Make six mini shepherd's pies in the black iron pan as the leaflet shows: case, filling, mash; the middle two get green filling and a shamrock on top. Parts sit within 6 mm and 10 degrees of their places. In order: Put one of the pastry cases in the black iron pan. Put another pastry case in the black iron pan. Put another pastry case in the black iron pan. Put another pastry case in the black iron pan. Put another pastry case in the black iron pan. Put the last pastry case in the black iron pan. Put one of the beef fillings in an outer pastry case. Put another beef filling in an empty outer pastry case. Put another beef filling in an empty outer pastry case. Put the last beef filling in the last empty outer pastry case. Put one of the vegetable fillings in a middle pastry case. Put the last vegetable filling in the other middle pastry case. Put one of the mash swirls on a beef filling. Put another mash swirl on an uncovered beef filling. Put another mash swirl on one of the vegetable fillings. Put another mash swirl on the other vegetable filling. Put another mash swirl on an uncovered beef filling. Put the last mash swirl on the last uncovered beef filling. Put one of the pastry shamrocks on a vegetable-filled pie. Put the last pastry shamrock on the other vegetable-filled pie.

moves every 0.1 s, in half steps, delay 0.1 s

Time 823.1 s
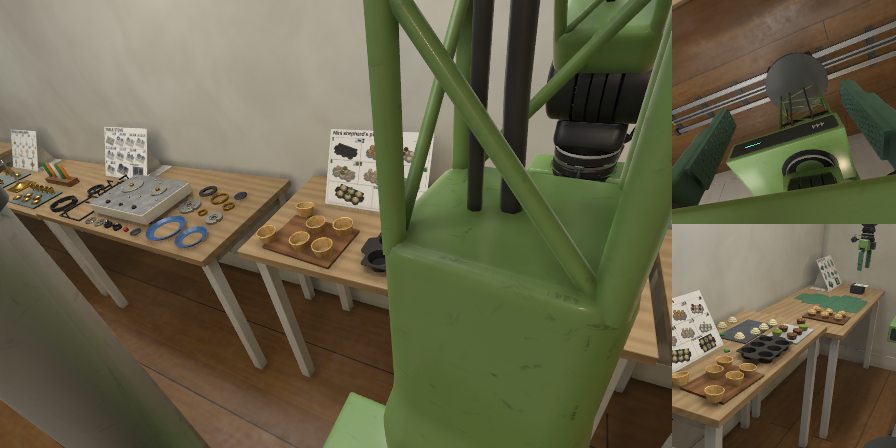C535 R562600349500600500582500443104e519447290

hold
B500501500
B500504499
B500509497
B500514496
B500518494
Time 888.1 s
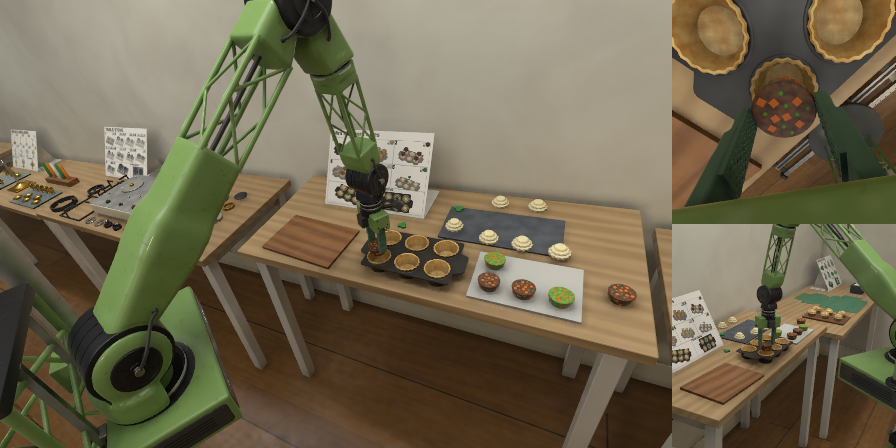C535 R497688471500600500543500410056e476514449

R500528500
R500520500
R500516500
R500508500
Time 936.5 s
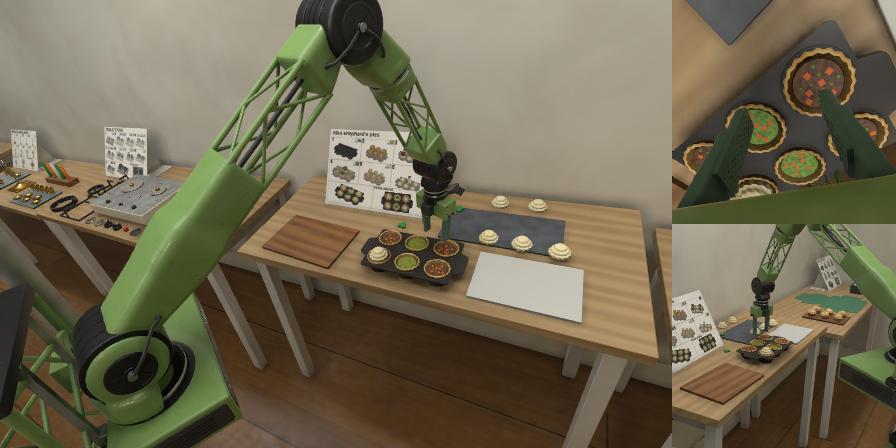C535 R549687477500600500559500420063e498528438

R605498515
R605498512
R605498512499498499500
R603500512
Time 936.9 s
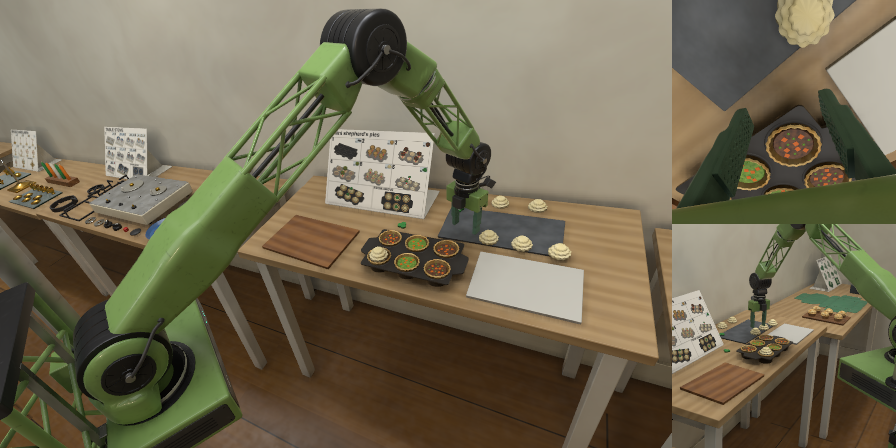C535 R572686480500600500561500420063e507538436

R584510512501498499500
R558520507
R530514503
R511506502
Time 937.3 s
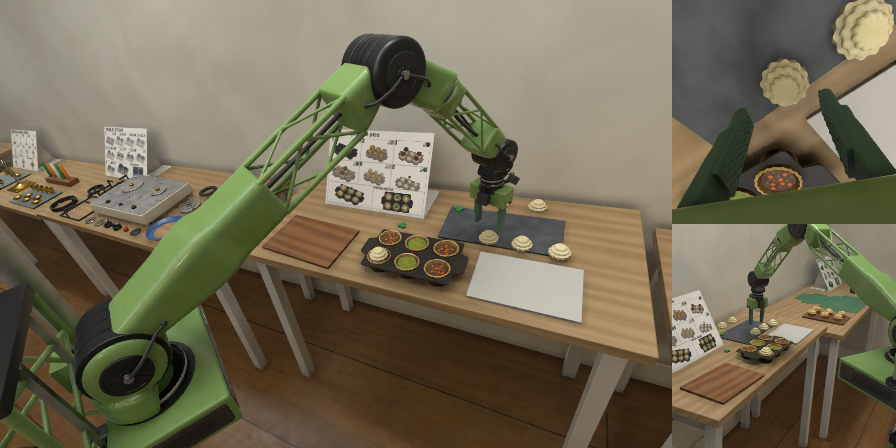C535 R585689482500600500561500421063e513548435

hold
hold
hold
hold
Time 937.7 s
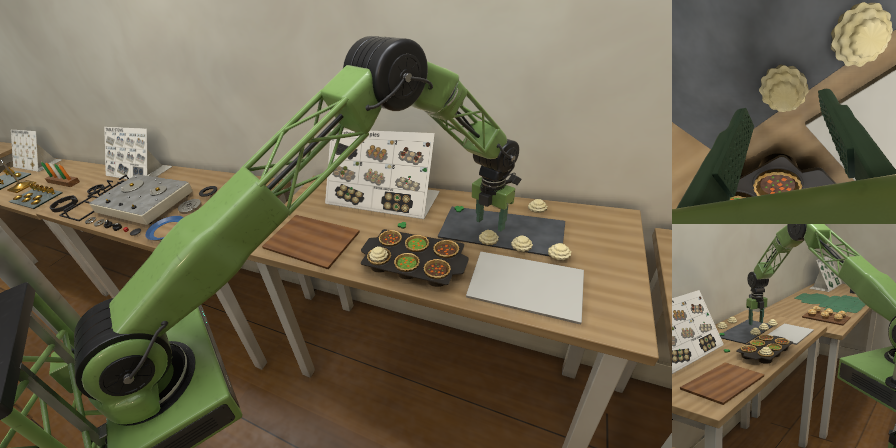C535 R585689482500600500561500421063e513548435

R499526499500500500507
R497552497
R499558499500498500500
R500542500
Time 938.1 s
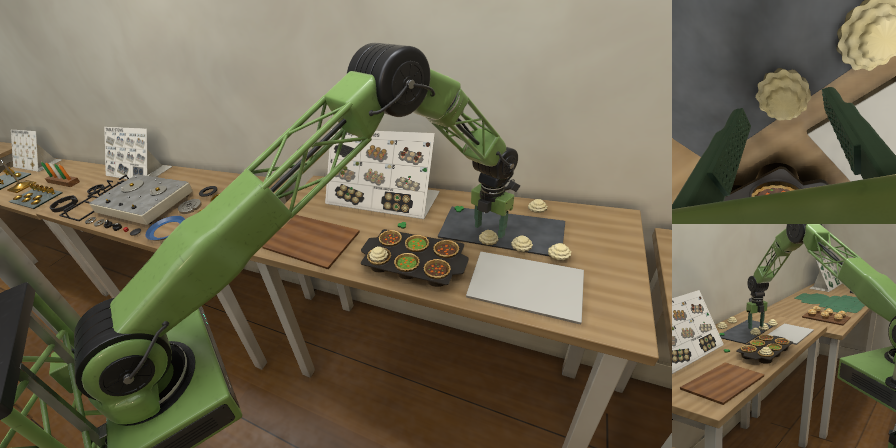C535 R585697482500600500562500421070e515553437

R500528500
R500524500
R500512500
hold
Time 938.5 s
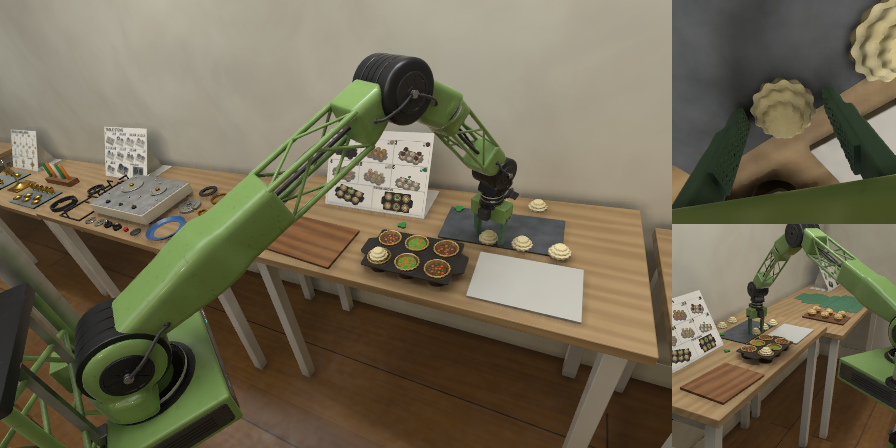C535 R585702482500600500562500421070e516557437

hold
hold
R500500500500500500478
hold
hold
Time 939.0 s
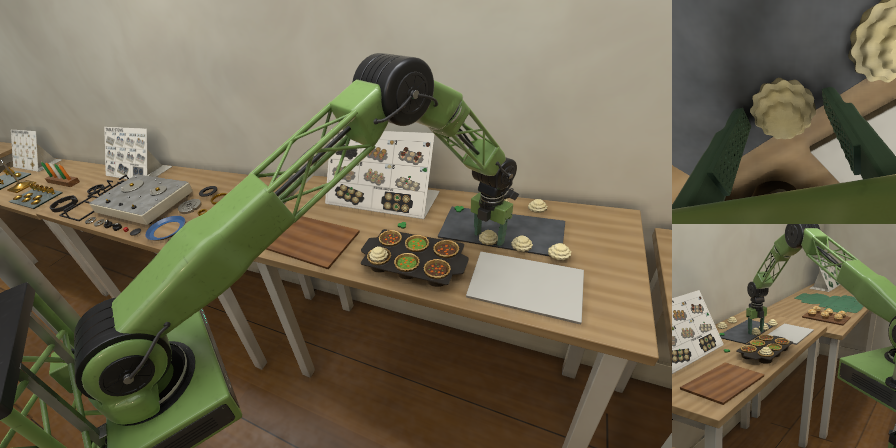C535 R585702482500600500562500421062e516557437

hold
hold
hold
R497496500
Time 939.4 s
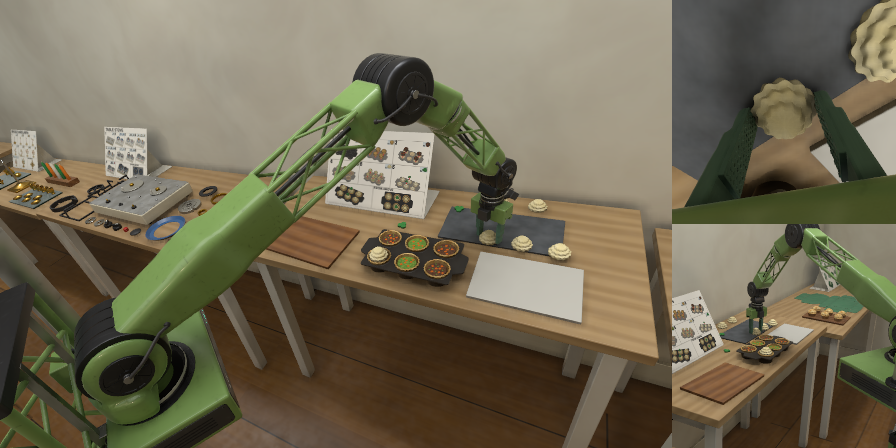C535 R585702482500600500562500421056e516557437

R494478500500500500490
R487458502500502500500
R454448506
R420452511499502501500
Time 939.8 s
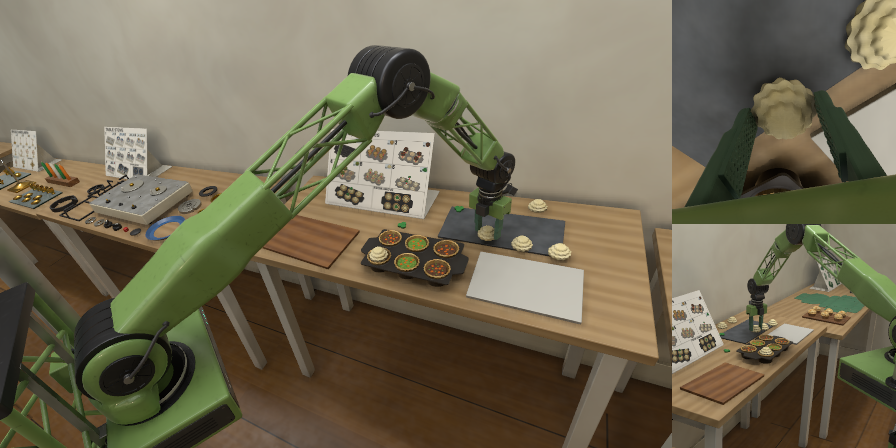C535 R580695482500600500561500421055e513549437

R399462513
R393478514499502501500
R390490514
R389492515500502500500
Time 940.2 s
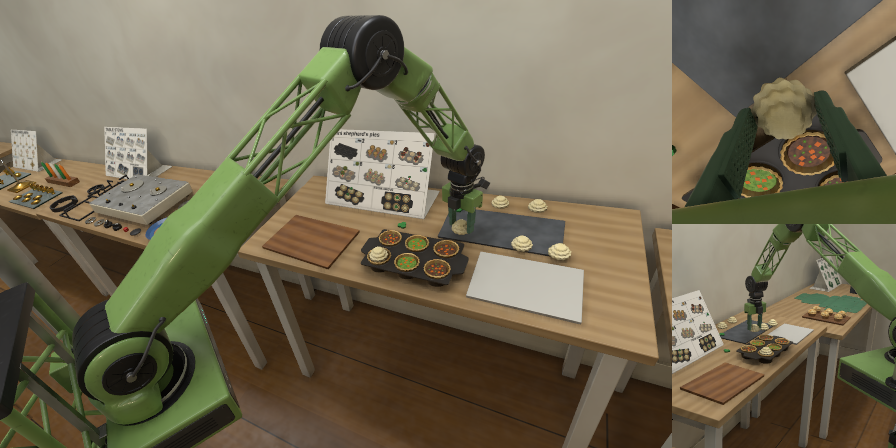C535 R558689485500600500560500420055e501535442

R389492515500504500500
R390494514
R390494514
R390492514500502503500
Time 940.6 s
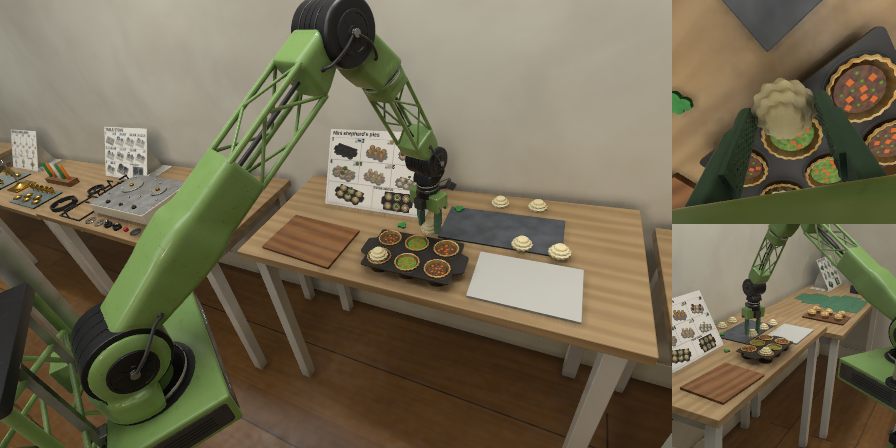C535 R534688488501600500559500419055e489526448

R390492514
R393496514500502500500
R413506513500502500500
R437516507
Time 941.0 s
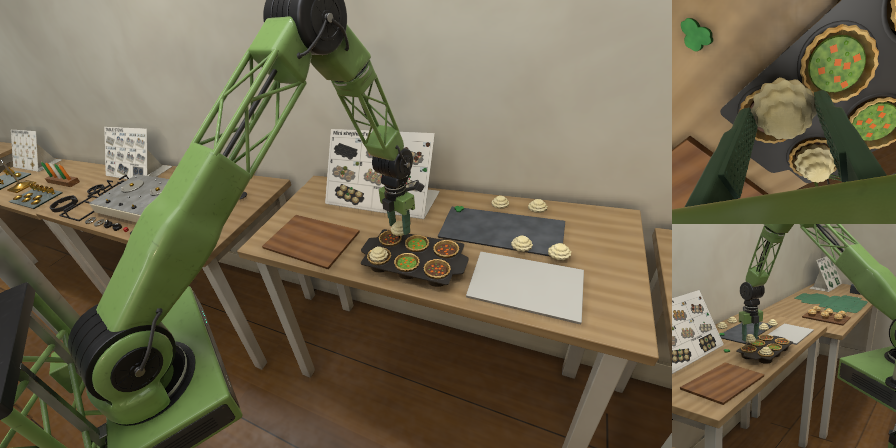C535 R512687491501600500557500418055e477520454

R469516504
hold
hold
R500500500500502500500
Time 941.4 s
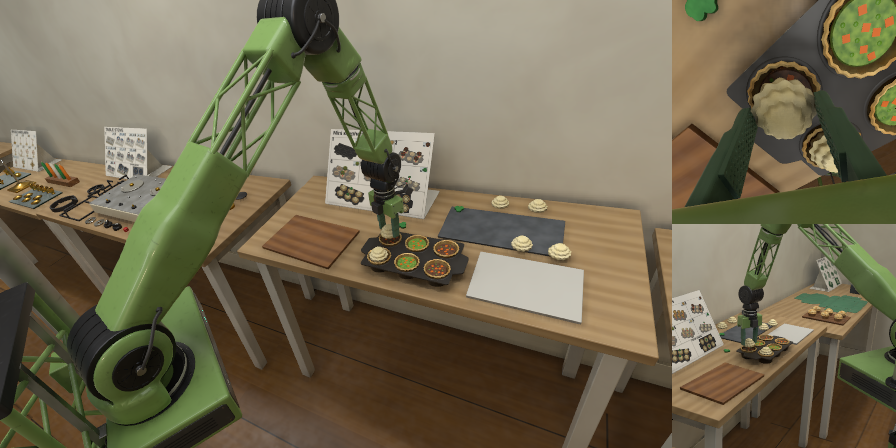C535 R508689492500600500557500418055e476521455

hold
hold
R500512500500498500500
R500524500500496500500
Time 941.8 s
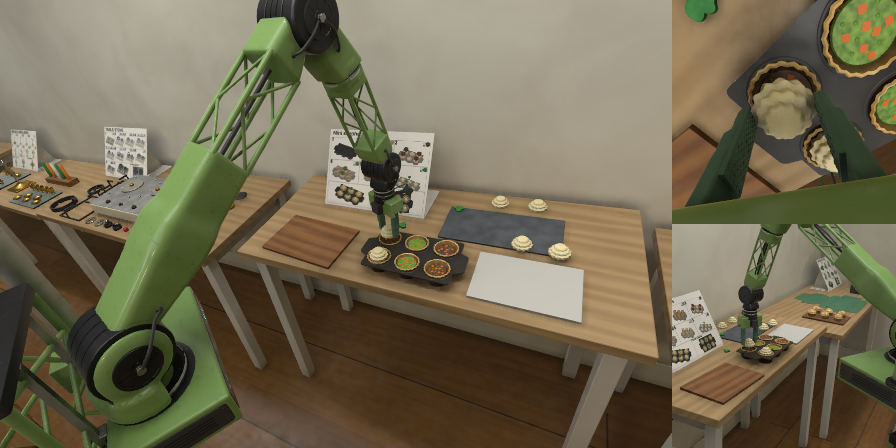C535 R508690492500600500557500418055e476522456

R500526500
R500518500
hold
hold
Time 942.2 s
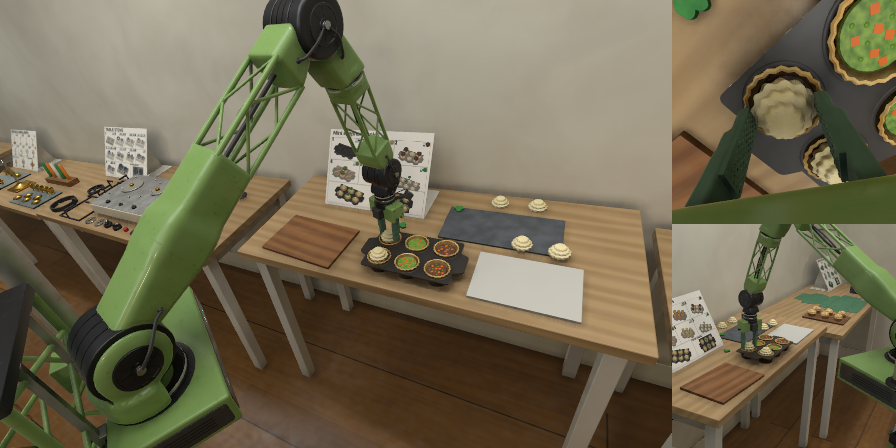C535 R508694492500600500558500418055e478525457

hold
R500500500500500500514
R500500500500500500508
hold
hold
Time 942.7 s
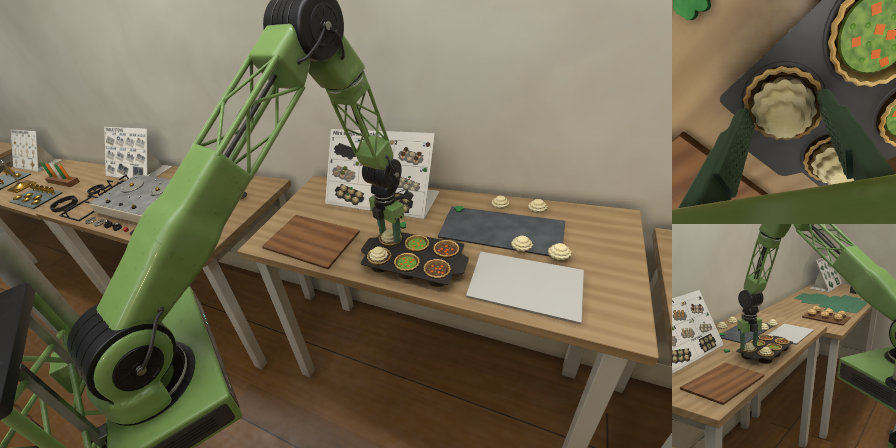C535 R508694492500600500558500418064e478525457

hold
hold
R501496499
R508476497
R521458495500502500500
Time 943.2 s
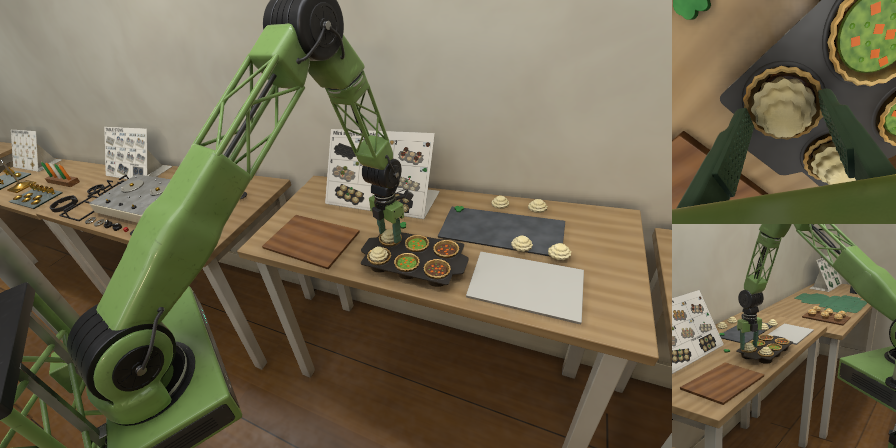C535 R508694491500600500558500418064e477523456

R553458489500504500500
R586474483500506500500
R602490477500508500500
R604496475500508500500
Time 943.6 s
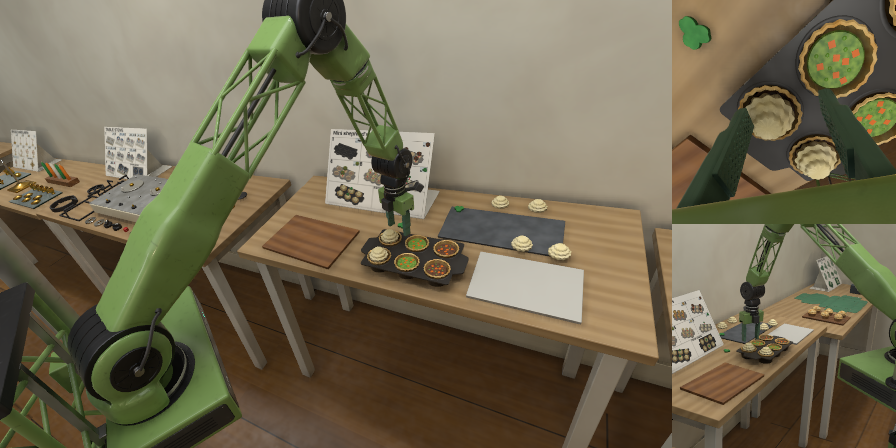C535 R522686489500600500555500417064e484522449

R605498477500508500500
R607500478500508500500
R605500477500508500500
R605500477500506500500
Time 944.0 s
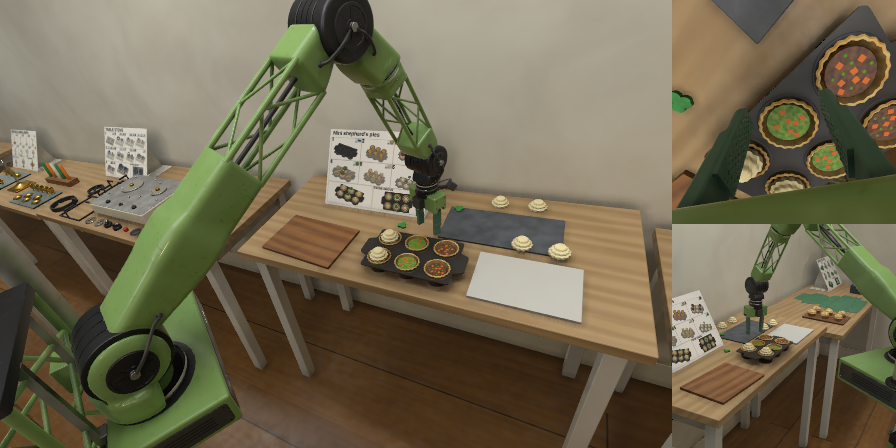C535 R544686483500600500550500413064e496528441

R605500477500506497500
R605500477500508497500
R605502477500508500500
R605502477500508500500
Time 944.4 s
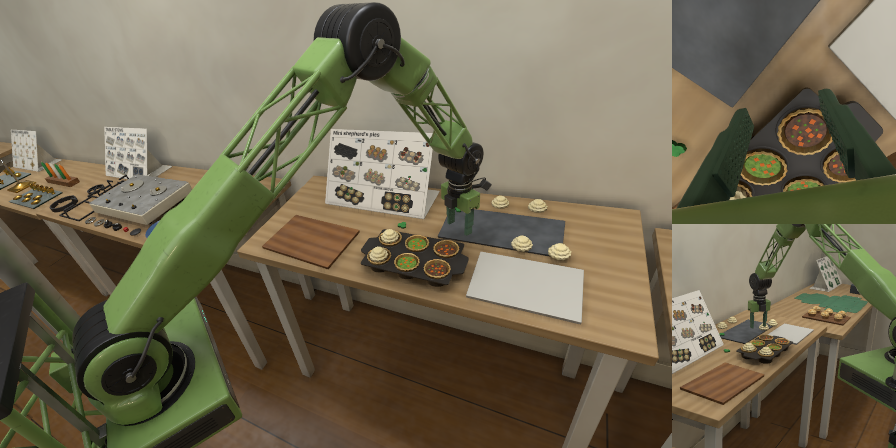C535 R567686478500600500545500411064e506536435

R605500477501508499500
R604498478501508499500
R605502477499506499500
R602504477499506499500
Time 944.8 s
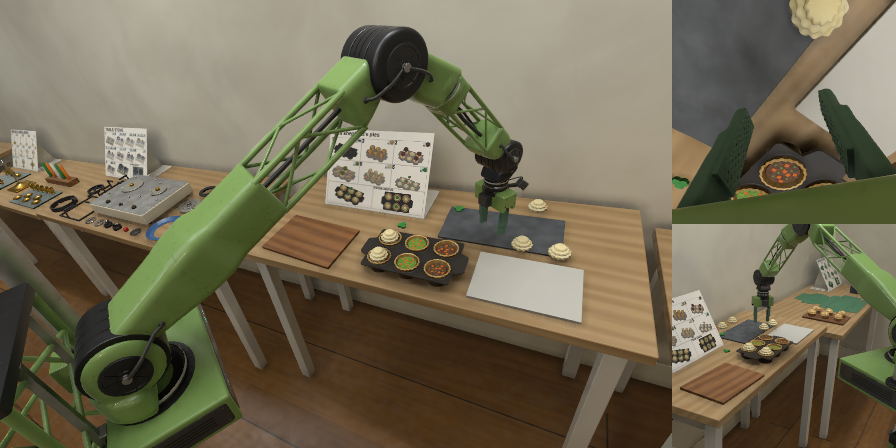C535 R590685473499600500540500408064e517547429

R581514482501506499500
R559520486501506499500
R531516496
R508506500
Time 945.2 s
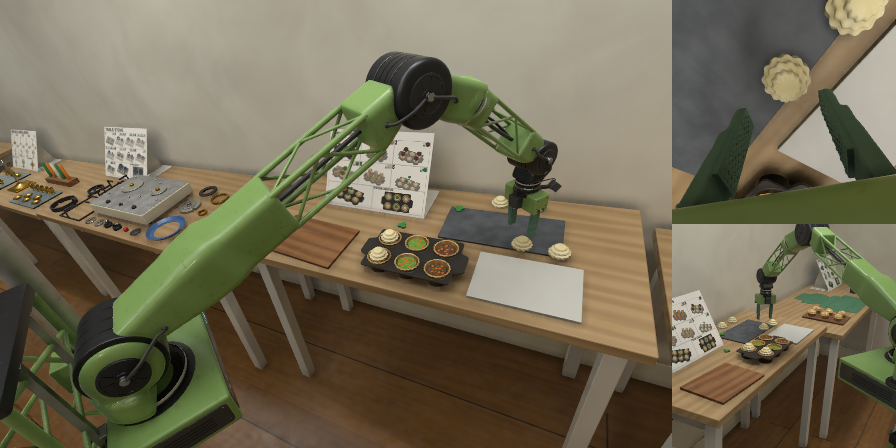C535 R606689470499600500536500407064e523558426

hold
hold
R500528500500500500507
R499552499500498500500
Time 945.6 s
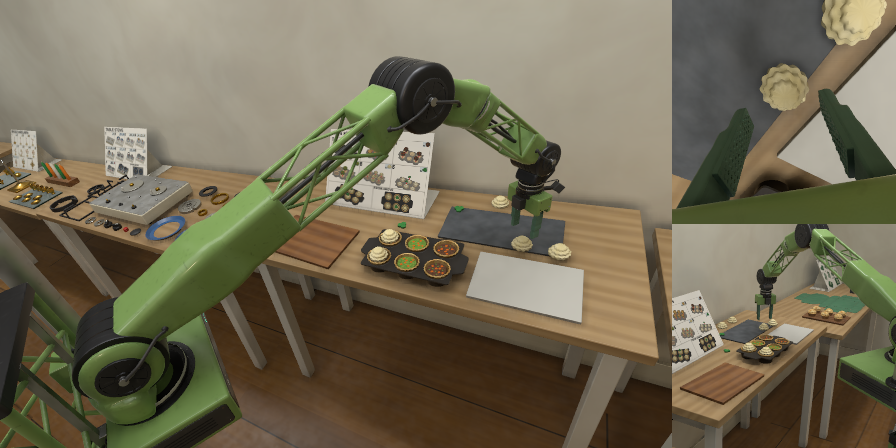C535 R606689470500600500536500407064e524559426

R499558499
R499544499
R500528500
R500524500
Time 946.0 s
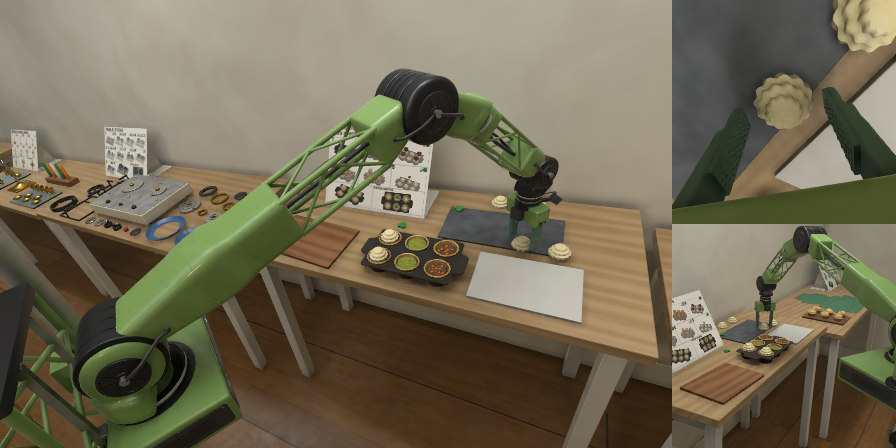C535 R605700469500600500537500407071e526565427

hold
R500502500
hold
hold
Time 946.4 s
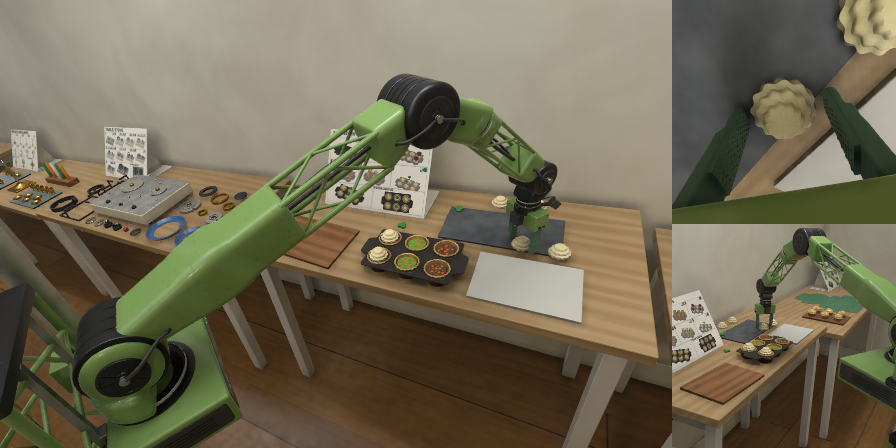C535 R605702470500600500537500407071e526566427

R500500500500500500478
hold
hold
hold
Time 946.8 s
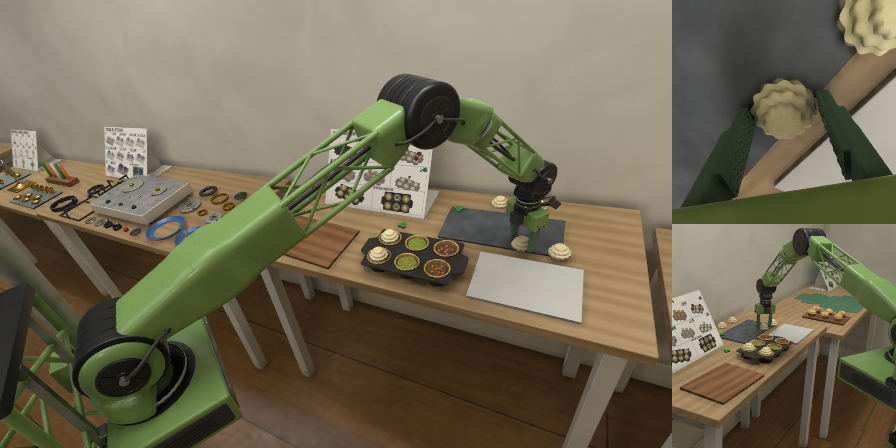C535 R605702470500600500537500407057e526566427

hold
hold
R500496500
R496478499500500500490
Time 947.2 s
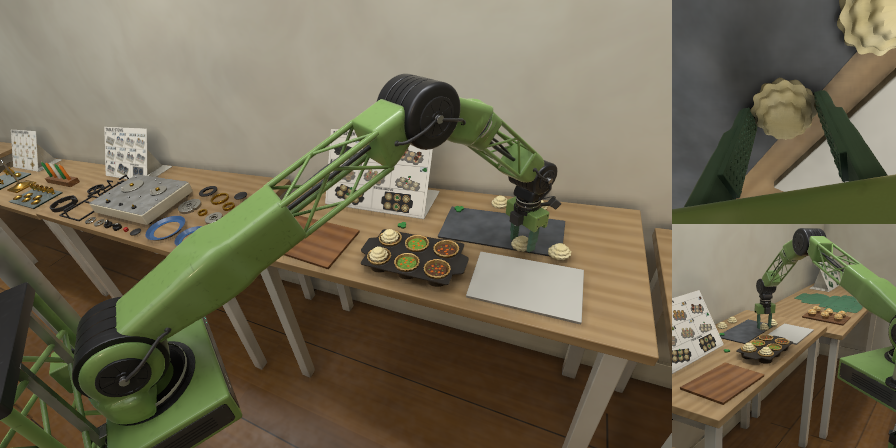C535 R605702470500600500537500407056e526566427

R486458498500498500500
R453448495500496500500
R420452493500494500500
R398464491500492500500
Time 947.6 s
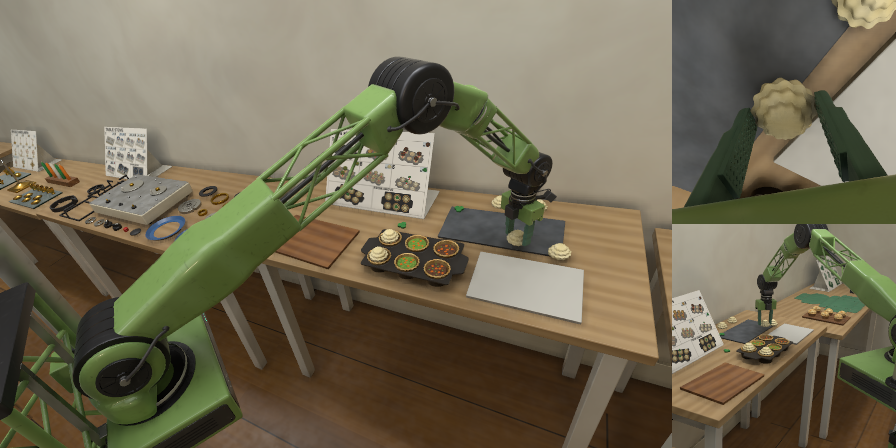C535 R596693469501600500539500408056e520552427

R392478488499492501500
R390490487499492501500
R389492488499492501500
R389492488499492501500
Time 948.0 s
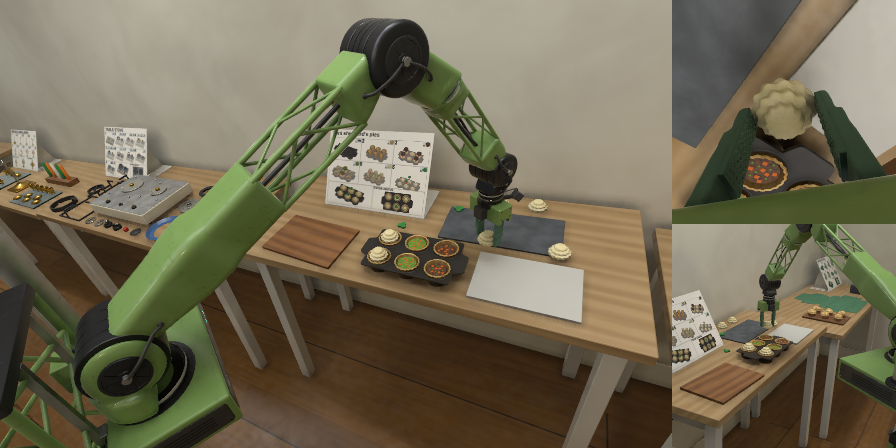C535 R573689466501600500545500411056e510536428

R390494490499492501500
R389496488500494503500
R389494488500494503500
R390494487499492501500
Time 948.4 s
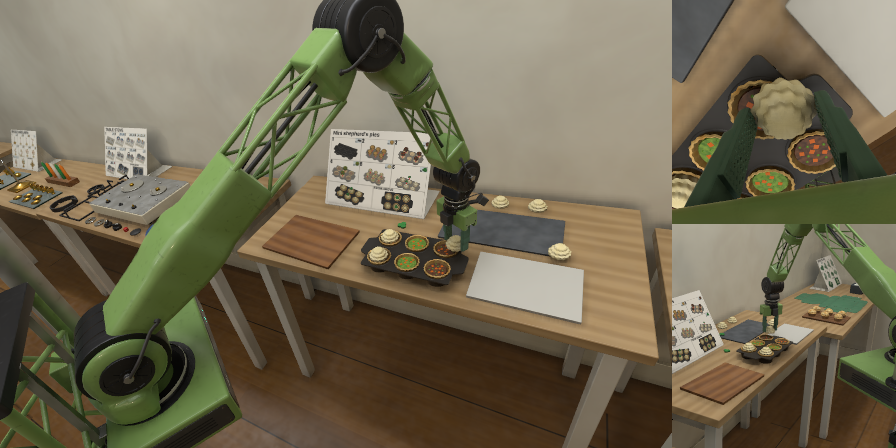C535 R549688464500600500550500413056e501525431

R389494488499492501500
R390494490500492500500
R395498488500492500500
R415508490499494501500
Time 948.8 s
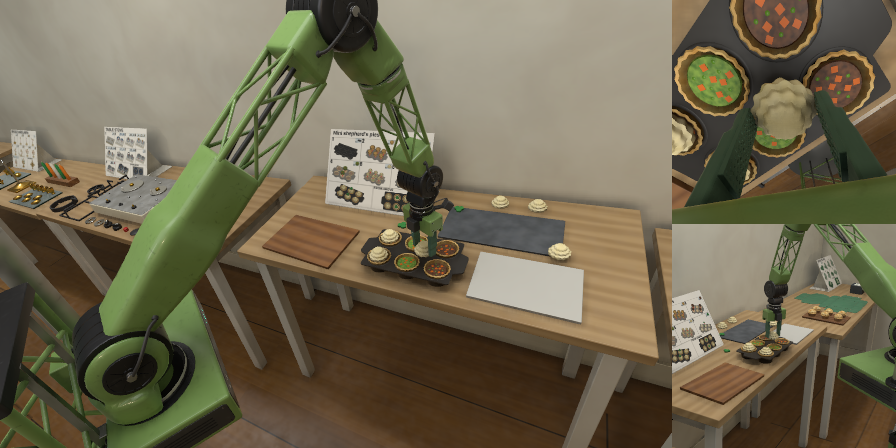C535 R526687461501600500555500416056e491517435

R437518492500496503500
R467514497
R489504498
hold
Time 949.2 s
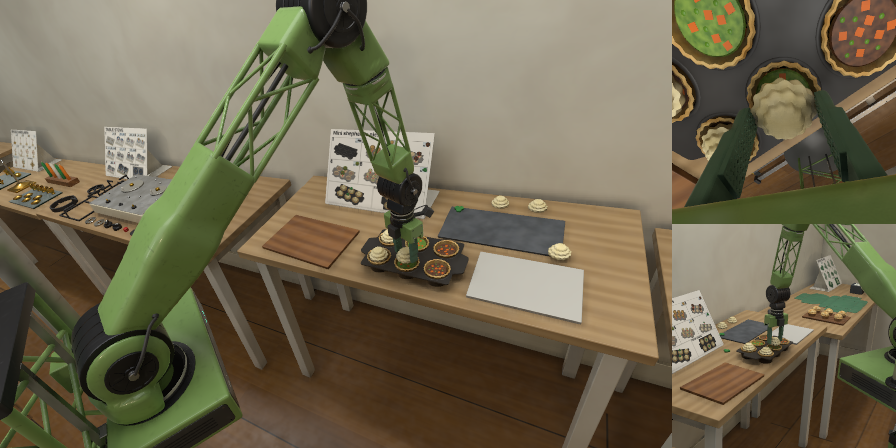C535 R517689460500600500556500417056e489516437

hold
R501514501500498500500
R501524501
R501526501
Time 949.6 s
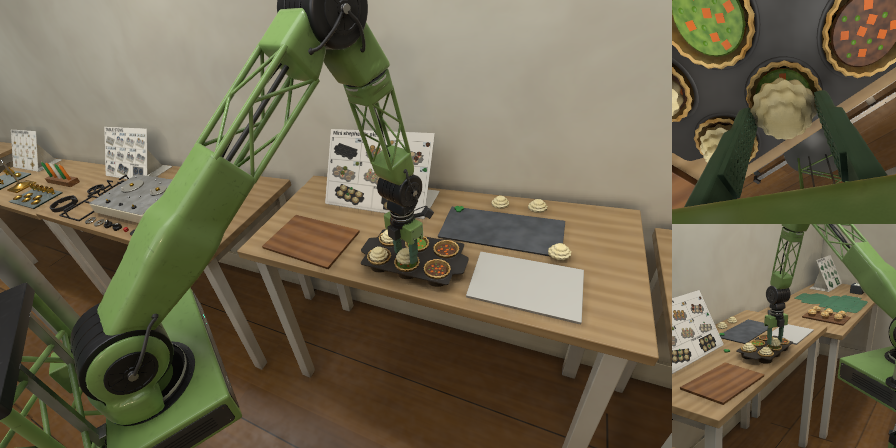C535 R517692460500600500557500418056e490519438

R500516500
hold
hold
R500500500
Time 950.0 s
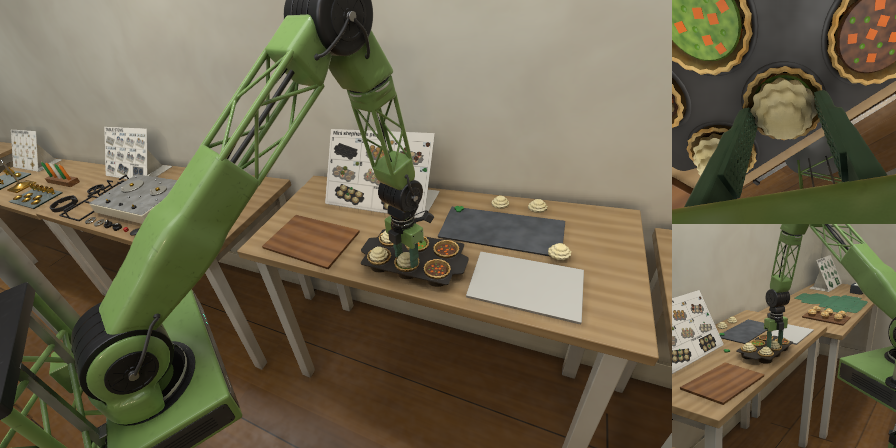C535 R517694460500600500557500418056e491520439

hold
R500502500500500500515
R500500500500500500507
hold
hold
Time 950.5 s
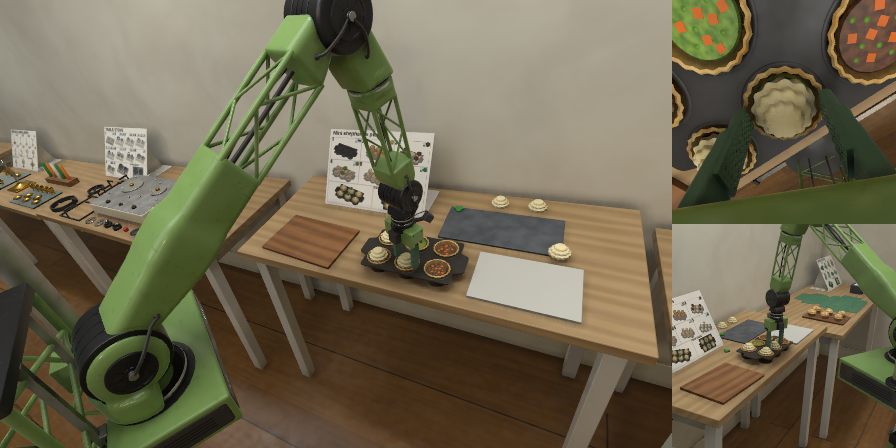C535 R517694460500600500557500418063e491520439

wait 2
R501494499
R508476500
R520458499
R552460499
